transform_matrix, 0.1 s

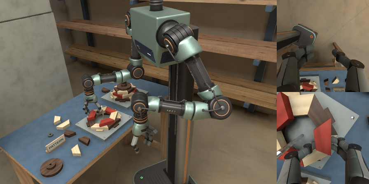R 415 -221 67, 0 1 -100, 86 -51 0, 36, tips 0 -26 145, 12 27 147, -12 27 147. L 292 313 181, 0 0 -100, 91 41 0, 48, tips 0 33 146, 12 -32 147, -12 -32 147. Base. Camera 556 985 883, -31 -81 -50, -92 39 -6
right matrix: 0.509 0.861 -0.001 0.415 0.860 -0.509 0.006 -0.221 0.005 -0.004 -1.000 0.067; gripper: 0.036; thumb: 0.000 -0.026 0.145; index: 0.012 0.027 0.147; middle: -0.012 0.027 0.147
left matrix: -0.412 0.911 0.000 0.292 0.911 0.412 0.003 0.313 0.003 0.001 -1.000 0.181; gripper: 0.048; thumb: 0.000 0.033 0.146; index: 0.012 -0.032 0.147; middle: -0.012 -0.032 0.147
base: 0.000 0.000 0.000

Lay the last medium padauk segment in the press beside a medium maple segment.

right matrix: 0.509 0.861 0.001 0.411 0.861 -0.509 0.005 -0.220 0.005 -0.002 -1.000 0.061; gripper: 0.021; thumb: 0.000 -0.017 0.143; index: 0.012 0.020 0.145; middle: -0.012 0.020 0.145
left matrix: -0.412 0.911 0.001 0.292 0.911 0.412 0.004 0.313 0.003 0.002 -1.000 0.181
